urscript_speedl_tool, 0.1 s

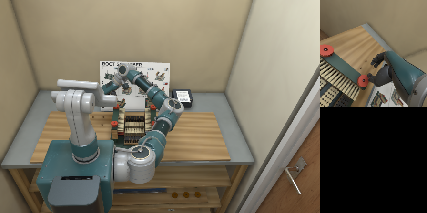R -219 835 991, 0 100 0, -97 0 -24, 31, tips 18 29 123, 24 74 125, 6 74 126, -10 40 66, -22 39 60. Base. Camera 996, 5 64 77, 100 -7 0

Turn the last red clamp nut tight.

speedl(in_tool([0.059, -0.064, 0.003, 0.00, 0.00, 0.00]), a=5)
rq_move(157)
set_thumb([-0.012, -0.013, 0.004])
set_index([0.000, 0.000, 0.000])
set_middle([0.000, 0.000, 0.000])
set_ring([0.000, 0.000, 0.000])
set_little([0.000, 0.000, 0.000])
set_base([0.000, 0.000, 0.00])
